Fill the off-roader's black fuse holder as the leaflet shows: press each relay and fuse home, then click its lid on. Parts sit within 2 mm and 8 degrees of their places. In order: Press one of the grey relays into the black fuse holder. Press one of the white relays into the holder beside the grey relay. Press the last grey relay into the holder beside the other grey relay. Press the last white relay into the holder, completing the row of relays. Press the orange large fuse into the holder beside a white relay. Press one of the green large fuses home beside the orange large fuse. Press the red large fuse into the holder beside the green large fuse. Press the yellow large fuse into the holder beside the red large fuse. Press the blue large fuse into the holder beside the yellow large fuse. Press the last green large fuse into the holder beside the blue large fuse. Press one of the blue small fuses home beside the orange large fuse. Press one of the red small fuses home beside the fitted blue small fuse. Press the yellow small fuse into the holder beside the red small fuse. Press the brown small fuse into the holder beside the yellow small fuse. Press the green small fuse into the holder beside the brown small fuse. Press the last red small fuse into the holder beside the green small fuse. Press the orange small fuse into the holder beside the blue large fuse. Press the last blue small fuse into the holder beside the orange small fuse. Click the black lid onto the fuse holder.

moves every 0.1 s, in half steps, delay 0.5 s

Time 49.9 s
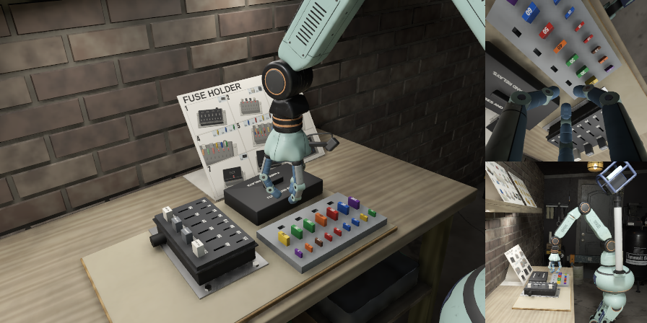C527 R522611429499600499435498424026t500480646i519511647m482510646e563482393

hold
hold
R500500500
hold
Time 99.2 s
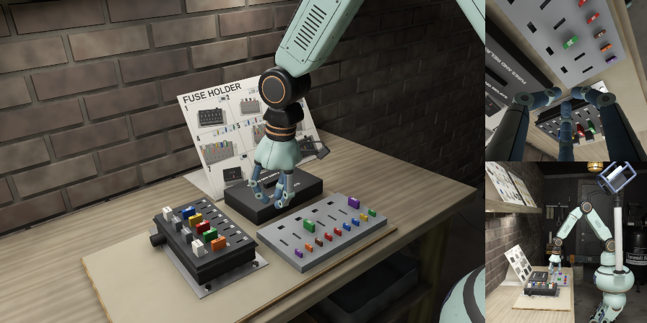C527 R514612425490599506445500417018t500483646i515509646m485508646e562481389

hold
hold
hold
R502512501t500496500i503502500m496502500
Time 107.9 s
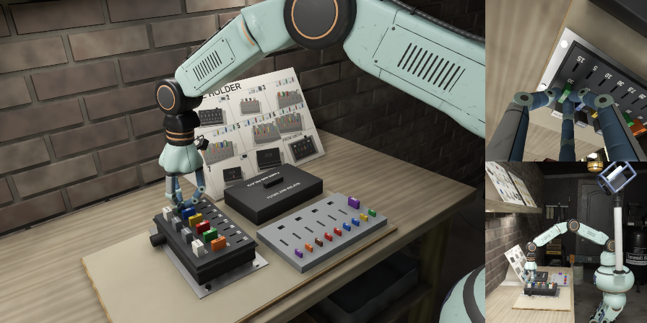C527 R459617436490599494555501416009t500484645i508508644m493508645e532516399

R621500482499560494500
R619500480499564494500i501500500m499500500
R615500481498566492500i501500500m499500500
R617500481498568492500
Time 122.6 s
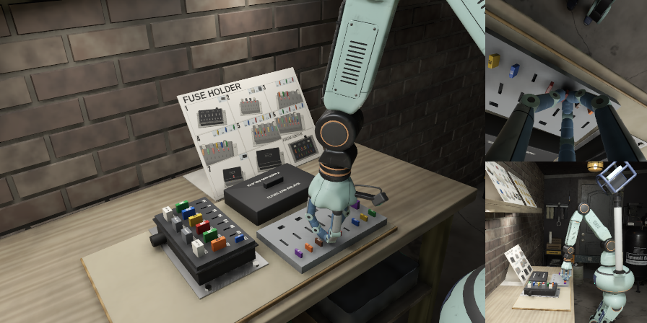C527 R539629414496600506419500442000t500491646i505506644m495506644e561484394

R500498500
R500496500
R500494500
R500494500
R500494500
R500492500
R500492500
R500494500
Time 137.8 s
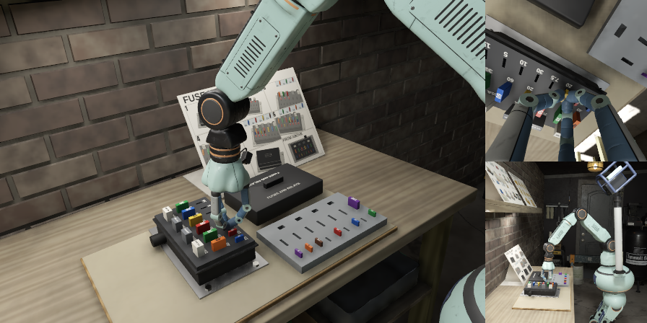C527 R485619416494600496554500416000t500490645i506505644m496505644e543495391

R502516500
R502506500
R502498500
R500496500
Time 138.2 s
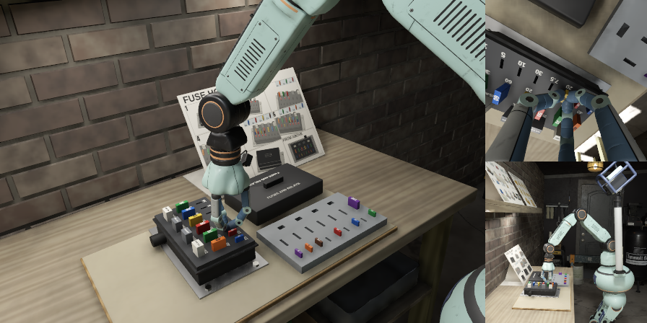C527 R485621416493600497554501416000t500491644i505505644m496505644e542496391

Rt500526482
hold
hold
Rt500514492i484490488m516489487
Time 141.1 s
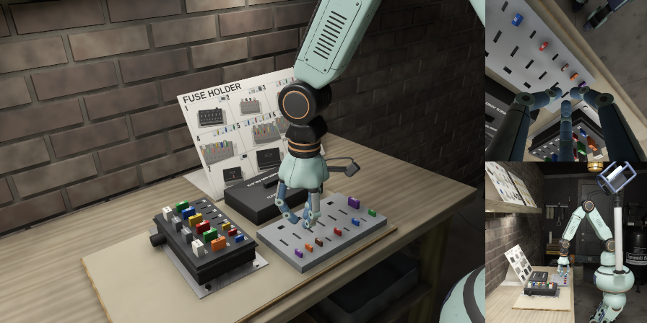C527 R528617411499600501430500429015t500484646i513508647m487508646e563479387

hold
R500500500
hold
R500506502t500498500i502501500m498501500
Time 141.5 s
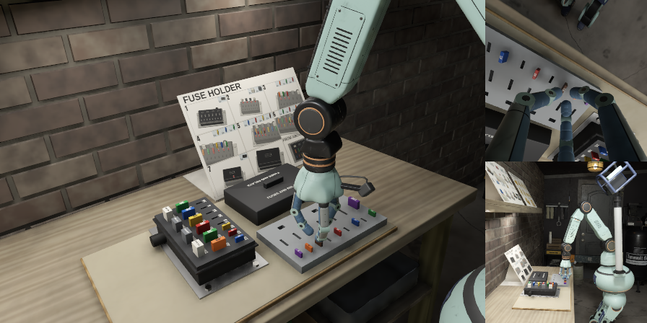C527 R532624410500600500418500442015t500484646i513508647m487508646e561482390

R502516501
R502522501i502501500m498501500
R500522502500500502500
R500514500
R500506500
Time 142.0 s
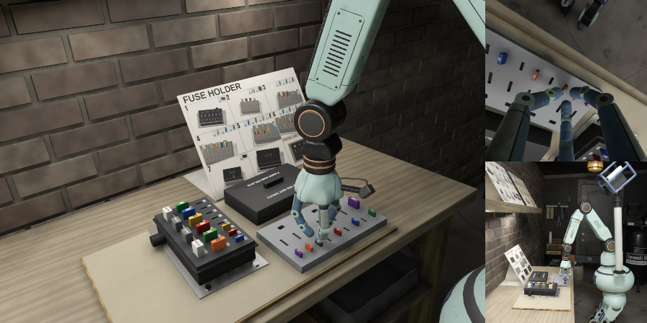C527 R532624410500600500418500442015t500484646i513508647m487508646e560482391

hold
hold
Rt500504500i496497500m504498500
hold
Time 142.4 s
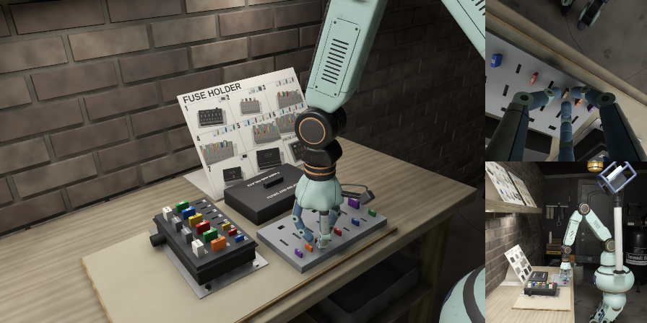C527 R533628411500600500418500442019t500482646i515509647m485509646e558485393

Rt500504500i495497500m504498500
Rt500504500i495497500m504497500
Rt500504500i495497500m504497500
Rt500499500i499500500m504497500
Rt500506497i492495495m507496496
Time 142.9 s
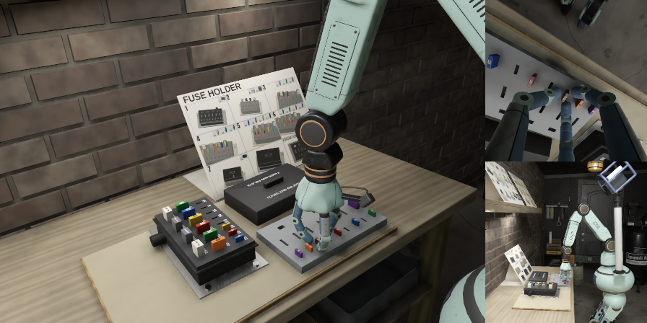C527 R533629411500600500418500442016t500484646i514508647m486508647e558485393

Rt500517490i478487484m520488485
Rt500527482i469481472m529483473
Rt500528480i469481470m530482470
Rt500527481m529482471
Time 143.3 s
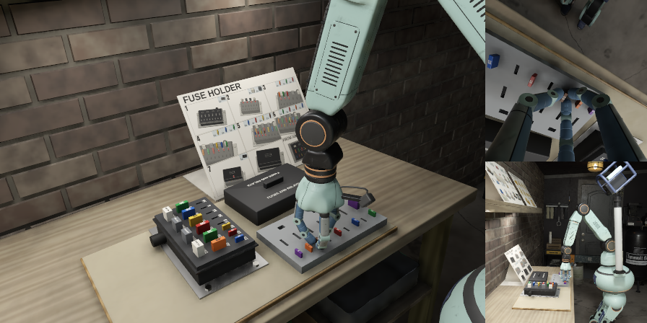C527 R533629410500600500418500442008t500487647i510506648m490506647e558485393

Rm529482472
Rt500526482
hold
hold
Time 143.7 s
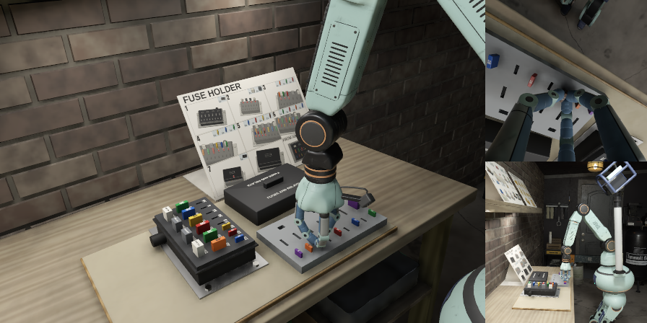C527 R533629411500600500418500442001t500489646i505504645m494505644e558485393

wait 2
R500498500
hold
R500496500
R500494500
R500492500
R500492500
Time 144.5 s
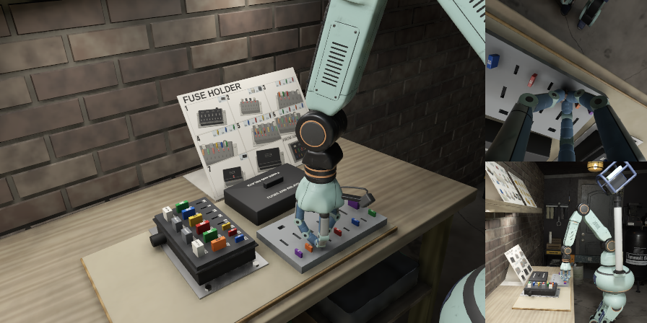C527 R533629411500600500418500442000t500490645i505505645m495505644e558485393

R500492500
R500494500
R500496500
hold
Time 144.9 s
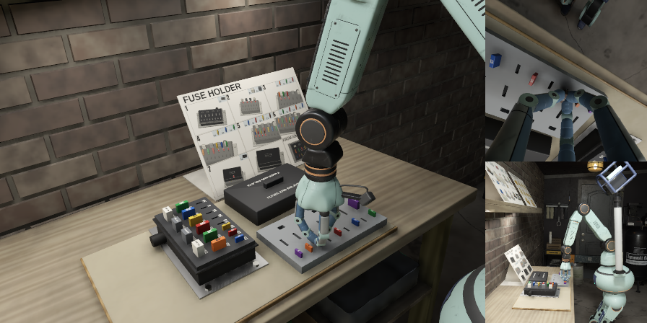C527 R533628411500600500418500442000t500490645i505505644m495505644e558484393

hold
hold
R498484500500494500500
R492468500500486500500
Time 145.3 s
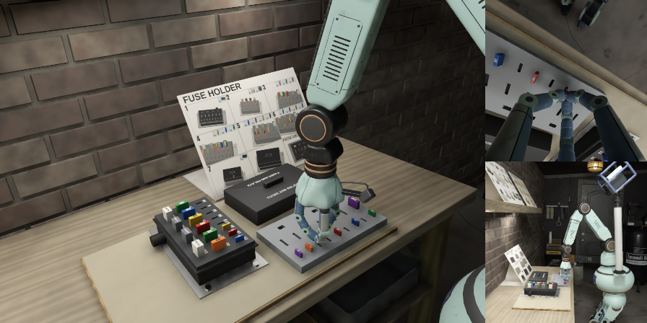C527 R533626411500600500418500442000t500490645i505505644m495505644e559483392

R476454504500474500500
R459448510500460498500
R444454514500448498500
R436464514500440500500
R434474515500438500500
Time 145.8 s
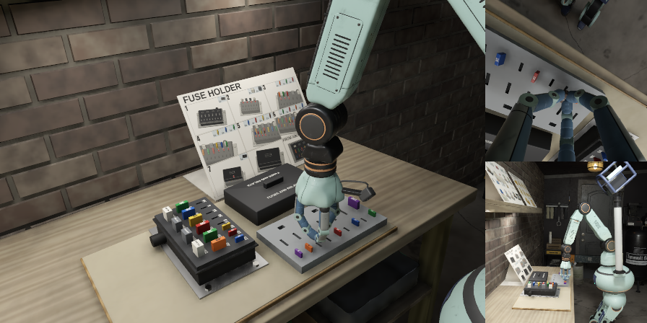C527 R532623411500600500420500440000t500490645i505505644m495505644e561481390

R434482515500438500500
R434492515502438500500
R434498515502438501500
R434500515500438502500
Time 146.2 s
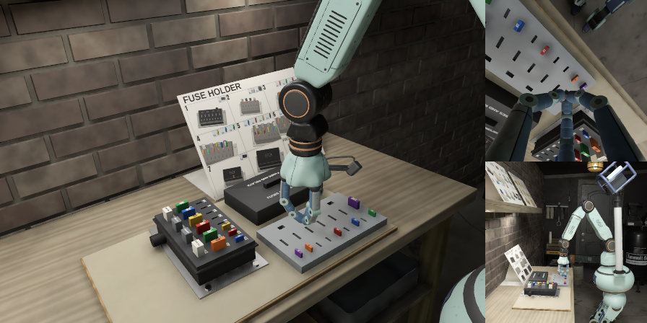C527 R522613413500600500444500417000t500490645i505505644m495505644e562479386

R432500515500438500500
R428500516500440500500
R425502515500442502500
R433506513500454502500
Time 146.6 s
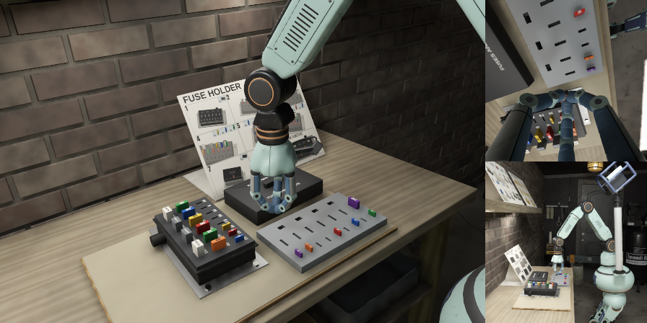C527 R510610415501600501483501401000t500490645i505505644m495505644e557482386

R445510512500466502500
R465514509500480502500
R481516505500490502500
R492510502
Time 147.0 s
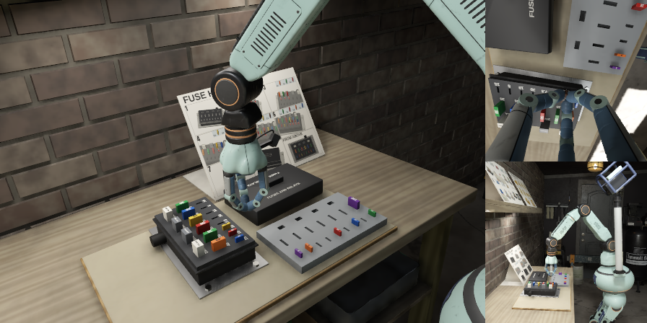C527 R492610419500600501535501406000t500490645i505505644m495505644e547490388

hold
hold
R502510501
R504520501498502500500
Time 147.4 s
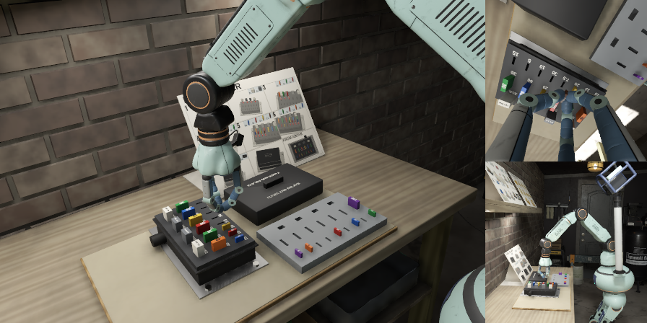C527 R482612421499600501555501416000t500490645i505505644m495505644e542496390

R504524501
R502522500
R500516500
R500512500
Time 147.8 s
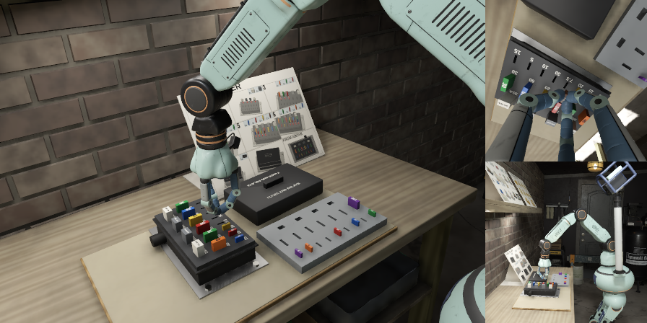C527 R481613421499600501555502417000t500490645i505505644m495505644e542496390

R500512500
R500514500
R500516500
R500518500t500526483
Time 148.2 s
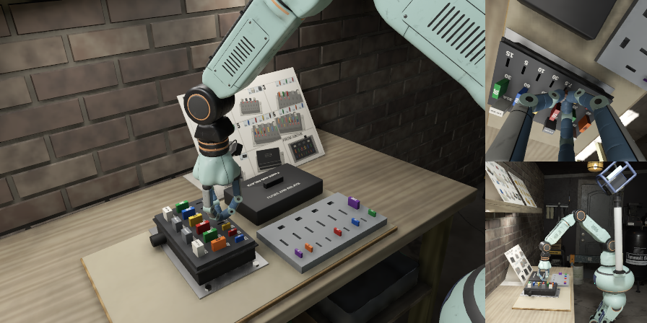C527 R482618421499600500555501416000t500490645i505505644m495505644e540498391

R500520500
R500522500
R500520500
R500518500
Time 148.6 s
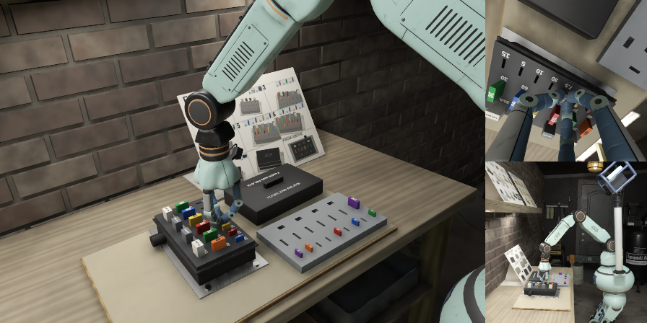C527 R482620421498600500555501416000t500490645i505505644m495505644e539499392

R500508500
R500500500
R500498500
R500498500t500526482
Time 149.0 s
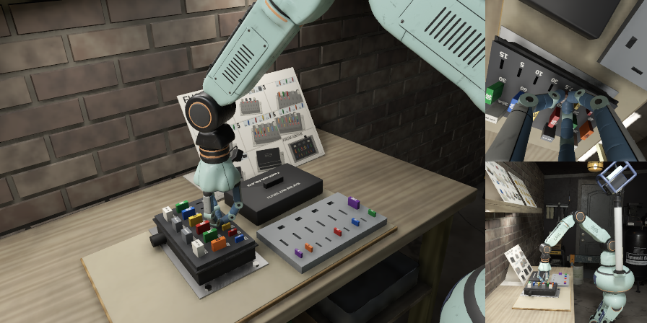C527 R482621422498600501555502416000t500491644i505505644m495505644e539500392

hold
hold
Rt500514492i483489488m516490488
Rt500500501i499500500m501500500
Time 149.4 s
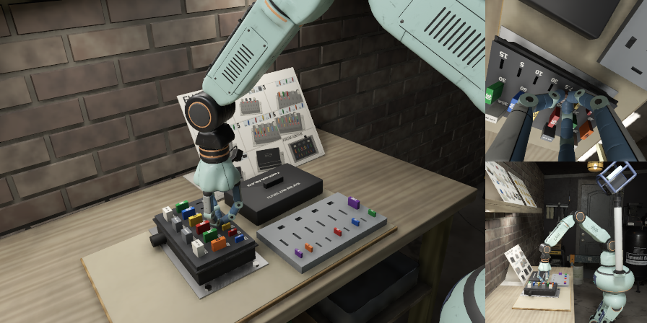C527 R482621421499600500555501416000t500490645i505505644m495505644e539500392

Rt500498500i502501500m498501500
Rt500498500
Rt500499499i501500499m499500499
hold
R500490500
R500474500
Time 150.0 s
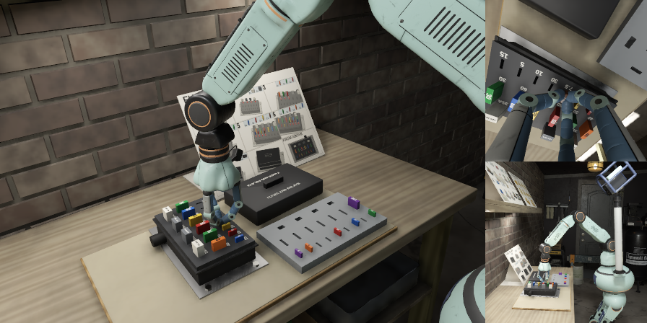C527 R482620421499600500555501416003t500488646i506506645m494506645e539500392

R517464502500506500500
R545466505500516500500i503501501m498500501
R575474512500528500500t500499501i505501501m496501501
R601488516500542500500t500498501m496501501
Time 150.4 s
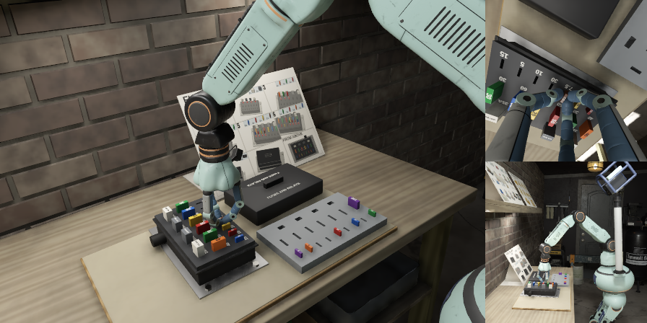C527 R482620421499600500555501416007t500487645i507507645m492507645e540499392

R612498517500554498500t500498501i504501501m496501501
R614500517500560498500
R612500517500564498500
R607500516500564498500m499500501
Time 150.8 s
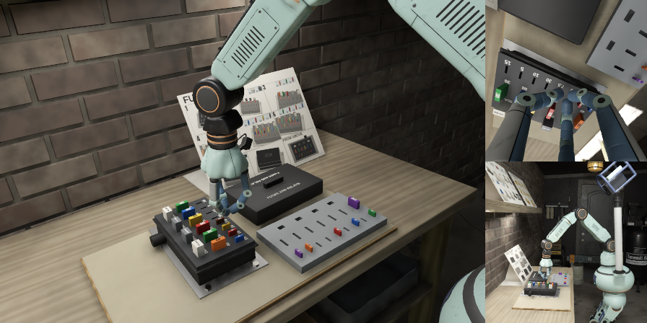C527 R491613423498600501544501410009t500487645i509507645m490507645e547491391

R605500515500564498500
R605500515500564498500
R605500517500562498500
R610502518500562498500
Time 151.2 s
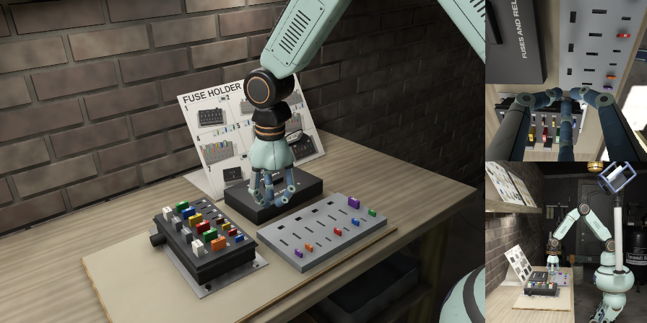C527 R516612427499600501501501400014t500485646i513508646m487508646e560483392

R609508516500558498500
R600516514500550498500
R583524512500538498500
R563530511500528498500
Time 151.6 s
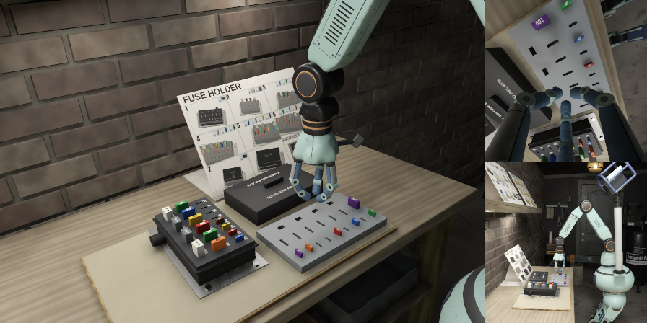C527 R539612430499600501454500411015t500485646i513508646m486508647e571478393

R541530508500518498500
R521528503500510498500
R508520500
hold
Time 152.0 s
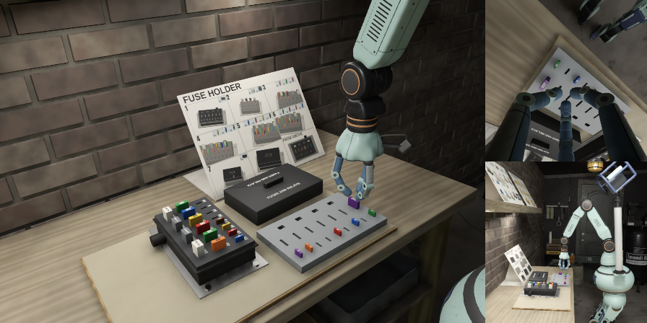C527 R561616433499600500424500435015t500485646i513508646m486508647e580477396

hold
hold
R500512500t500497500i502501500m498501500
R500526500
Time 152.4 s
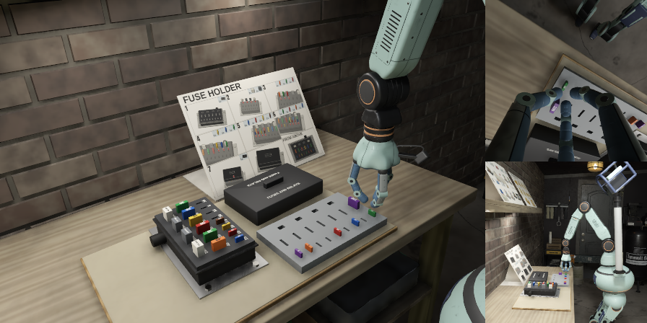C527 R567622435500600500418500442015t500485646i513508646m486508647e580480401

R500528500
R500526500
R500518500
R500512500
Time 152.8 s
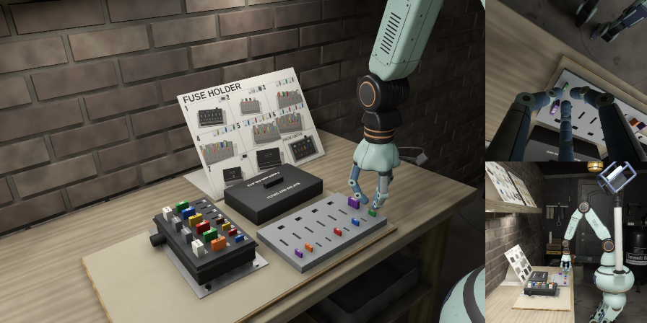C527 R567623434500600500419500442016t500484646i513508646m486508647e580481402

hold
hold
hold
Rt500504500i497498500m504498500
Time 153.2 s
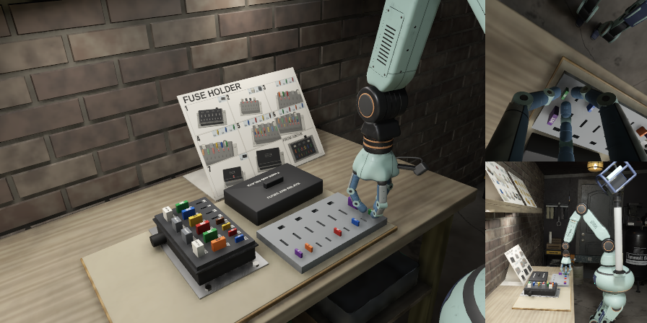C527 R567628435500600500419500442020t500482646i515509646m484509647e578484406

hold
Rt500504500i497498500m505498500
Rt500504500i496498500m505498500
Rt500504500i496498500m505497500
Rt500504500i496498500m505497500
Rt500505498i495496497m506496496
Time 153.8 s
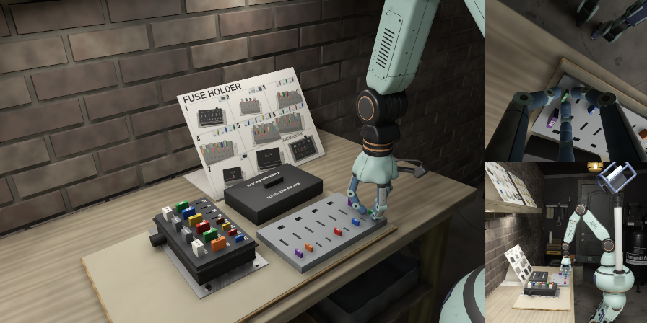C527 R567629435500600500419500442016t500484646i514508646m486508647e578485407

R500502500500502500500t500516491i482488487m519488486
Rt500526482i472482474m529482473
R500500500t500528480i470481471m530481470
Rm530481470
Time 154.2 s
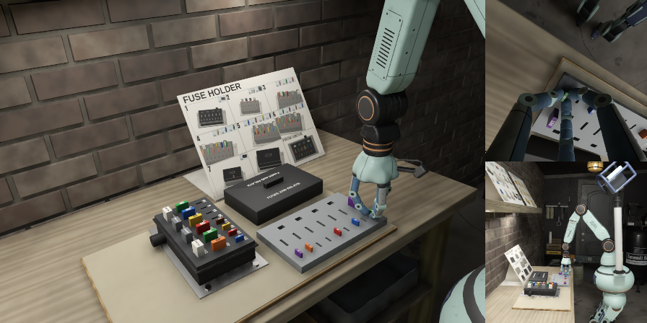C527 R567629435500600500419500442008t500487647i510507647m491506647e578485407

hold
hold
hold
hold
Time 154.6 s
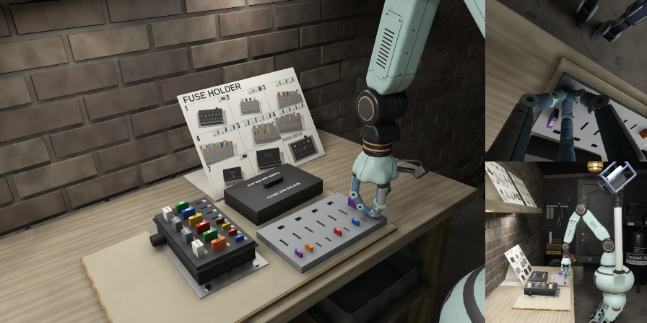C527 R567629435500600500418500443000t500490646i506505644m495505645e578485407

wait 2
R500498500
R500496500
R500496500
R500496500
R500494500
R500492500
R500492500
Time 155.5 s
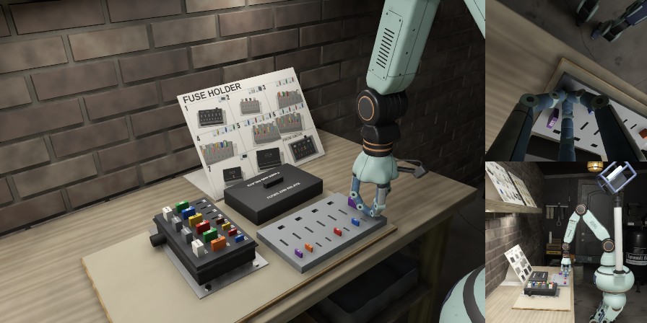C527 R567628435500600500418500443000t500490645i505505644m495505644e578485407

R500492500
hold
hold
hold
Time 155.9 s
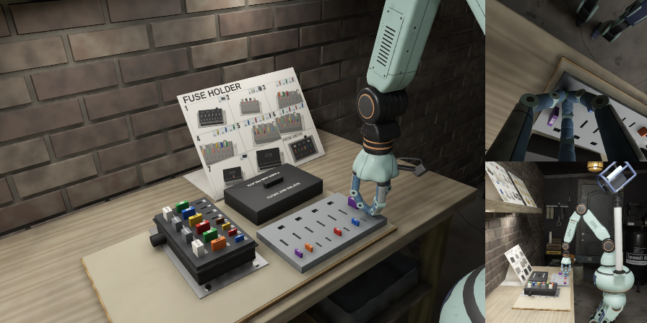C527 R567627435500600500418500443000t500490645i505505644m495505644e578484406

R496484499500496500500
R489466499500490500500
R468456498500482500500
R443450496500474500500
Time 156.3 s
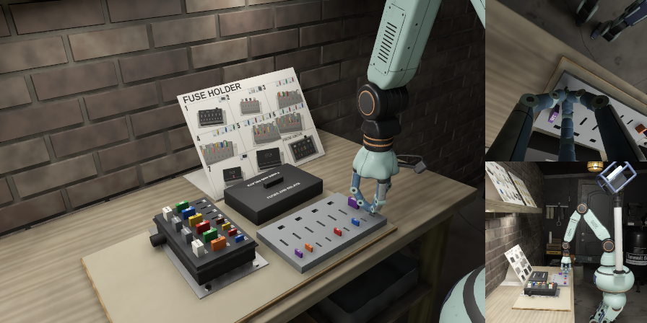C527 R567626435500600500418500443000t500490645i505505644m495505644e579483405

R416454494500462500500
R397462493500450500500
R386472491500442500500
R384482490500438500500
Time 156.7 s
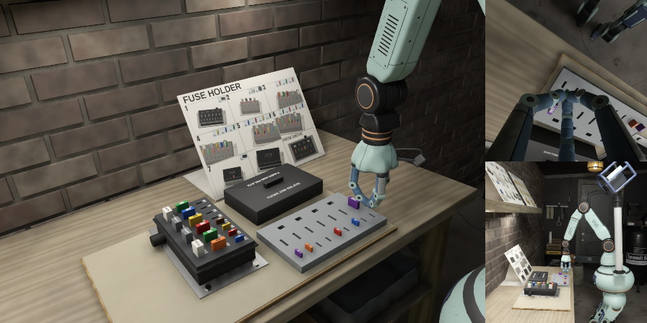C527 R563620434500600500423500437000t500490645i505505644m495505644e579479400

R386492490500436500500
R388498491500436502500
R388500491500436502500
R386500491500438500500
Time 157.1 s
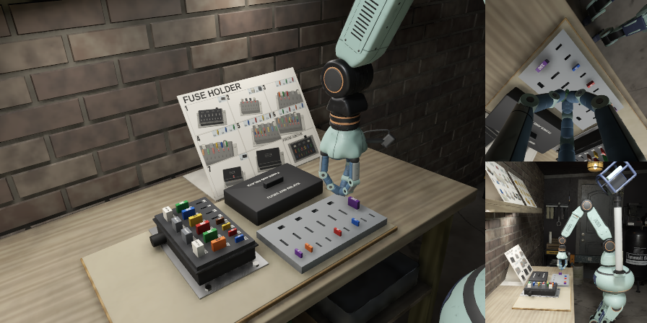C527 R542611432501600501450501413000t500490645i505505644m495505644e573478393

R384502490500438500500
R384502490500440502500
R393502492500450502500
R405502493499460502500
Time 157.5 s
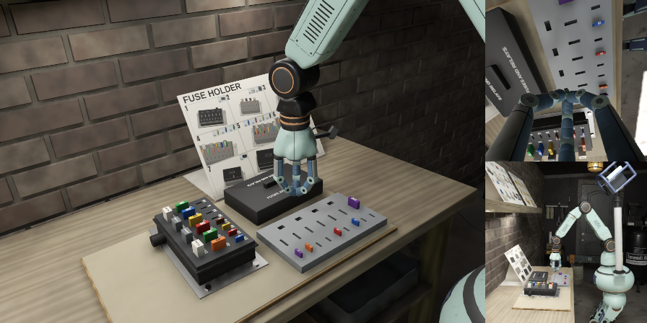C527 R517610430501600502497502400000t500490645i505505644m495505644e561483392

R422504495499470502500
R437508495500478502500
R460514498500488502500
R479516499500494502500
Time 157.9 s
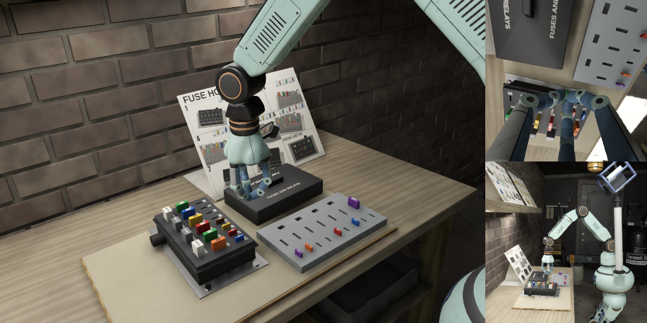C527 R492610428501600502540502408000t500490645i505505644m495505644e548491392

R494512500
hold
hold
hold
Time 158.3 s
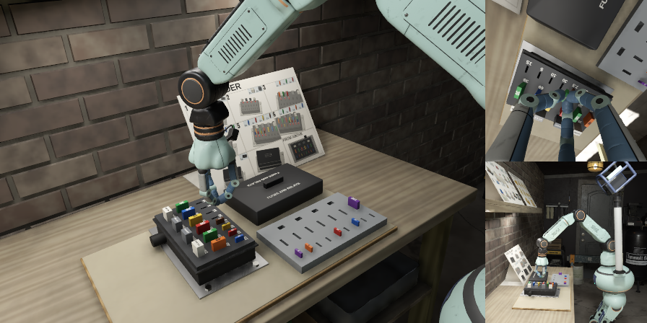C527 R479612427500600502555501417000t500490645i505505644m495505644e540499392

R500510500499502502500
R502520500
R502524500
R500520500
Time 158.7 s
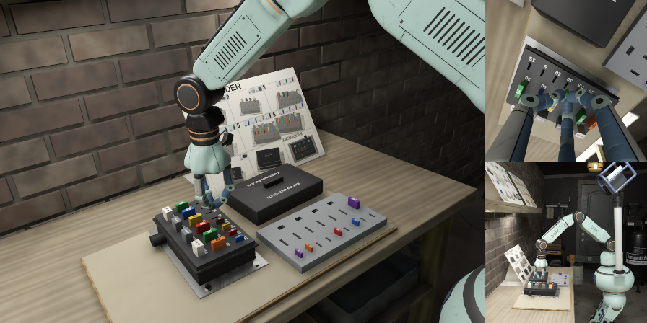C527 R478613427499600502556502417000t500490645i505505644m495505644e539500392

R500516500
R500512500
R502512500
R500514500
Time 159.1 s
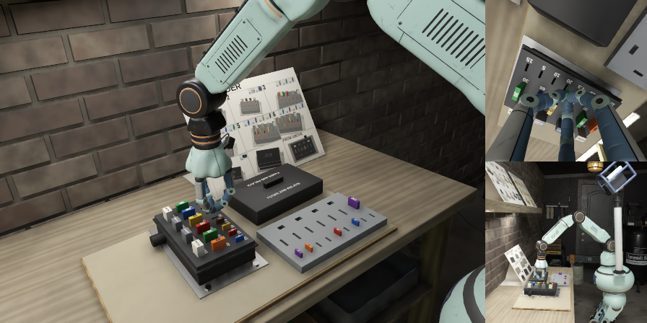C527 R478617427498600501555502417000t500490645i505505644m495505644e539501393

R500516500
R500520500t500526482
R500522500
R500524500
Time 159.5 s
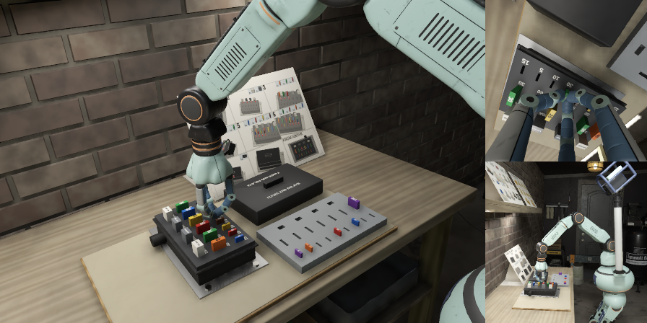C527 R478619427498600501555502417000t500490645i505505644m496505644e538502394

hold
R502518500
R502508500
R502498500
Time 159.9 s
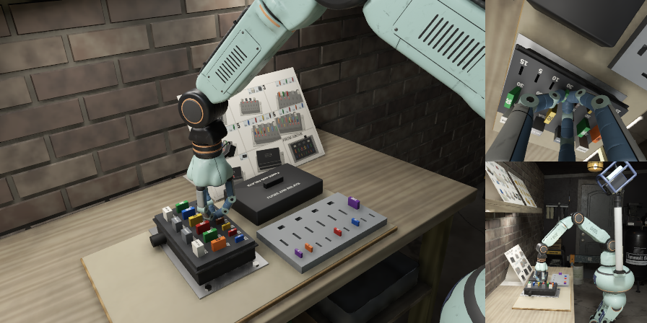C527 R478621427498600502555503417000t500491645i505506644m496506644e537503394

hold
R500498500
hold
hold
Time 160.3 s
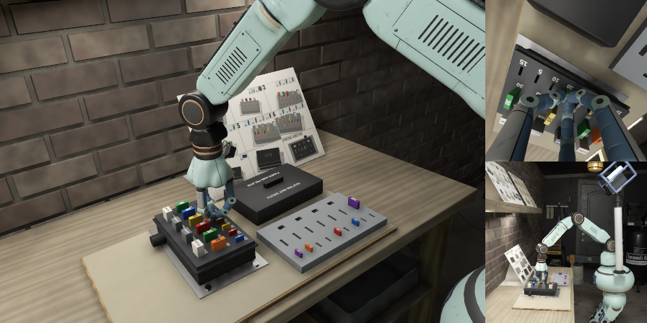C527 R478621427498600502555503417000t500491645i505506644m496506644e537503394

Rt500514492i484489488m517489487
Rt500499500i499500500m501500500
Rt500498500i502501500m498501500
Rt500498500i502501500m498501500
hold
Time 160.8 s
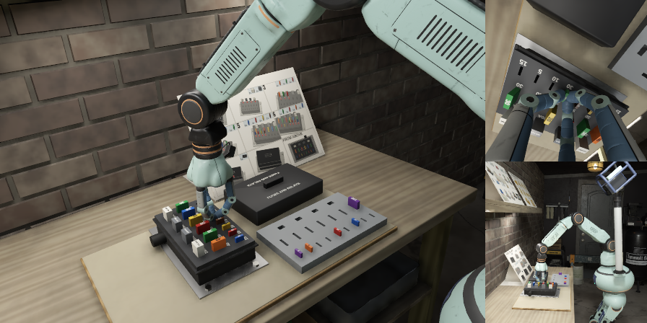C527 R478621427498600501555502417000t500491645i505505644m496505644e538503394

hold
R500490500t500500499
R500472500
R518464498500508500500m500500499
